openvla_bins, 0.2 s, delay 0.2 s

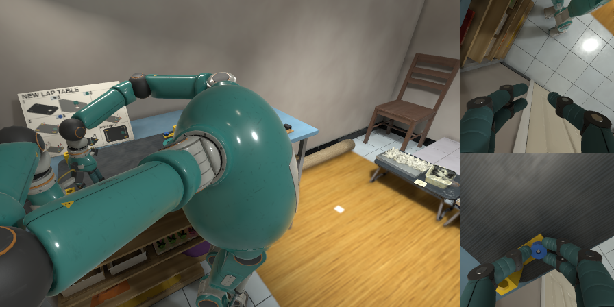R -506 129 884, -6 86 50, 100 9 -3, 13, tips 0 -16 144, 12 14 146, -12 14 146. L -367 184 556, 1 84 55, 88 25 -40, 27, tips 0 23 145, 12 -21 147, -12 -21 147. Base. Camera 1466, -1 -84 -54

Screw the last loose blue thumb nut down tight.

128 127 129 124 201 171 0 128 128 128 128 127 128 128 128 128 128 128 128 128 128 128 55 128 128 128 128 128 128 128 128 128 128 128 128
